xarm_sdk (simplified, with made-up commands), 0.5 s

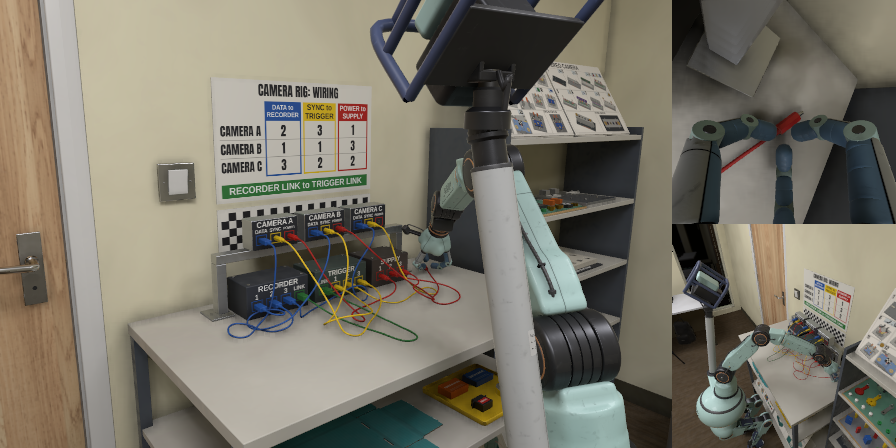R 601 -370 868, 49 -27 -83, -5 -96 28, 18, tips 0 -17 133, 14 9 132, -15 9 132. Base. Camera -403 773 1296, 77 -61 -20, -62 -79 0
arm.set_servo_cartesian([601.2, -369.7, 868.4, 161.1, -28.7, 6.4])
arm.set_gripper_position(110)
arm.move_thumb(0.0, -17.2, 132.7)
arm.move_index(14.4, 8.6, 132.3)
arm.move_middle(-15.3, 8.9, 132.2)
base.move(0.0, 0.0, 0.0)

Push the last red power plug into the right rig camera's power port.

arm.set_servo_cartesian([603.4, -368.2, 855.8, 161.0, -29.2, 7.0])
arm.set_gripper_position(112)
arm.move_index(14.7, 8.6, 132.3)
arm.move_middle(-15.2, 8.9, 132.3)
